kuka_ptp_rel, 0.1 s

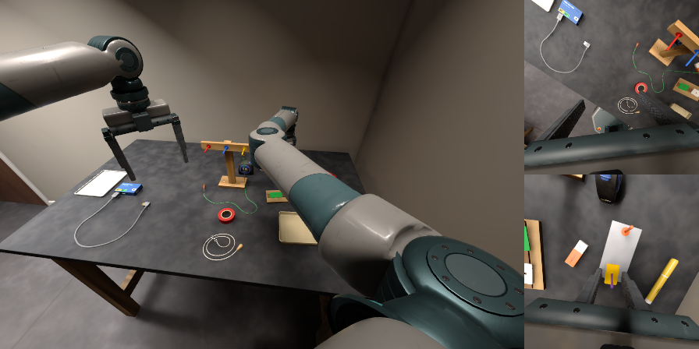R joints 83 9 92 49 95 85 67, 698 -603 871, 0 0 -100, 82 -57 0, 46. L joints 107 1 -91 68 106 -96 67, 646 -80 1124, 0 0 -100, 0 -100 0, 128. Torso joints 703. Base. Camera 127 -53 1440, 63 -46 -62, -59 -81 0

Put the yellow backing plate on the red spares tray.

R: PTP_REL {A1 -0.01, A2 0.05, A3 0.00, A4 -0.12, A5 -0.01, A6 0.00, A7 0.07}
L: PTP_REL {A1 -0.01, A2 -0.04, A3 -0.01, A4 -0.09, A5 0.00, A6 -0.01, A7 -0.05}
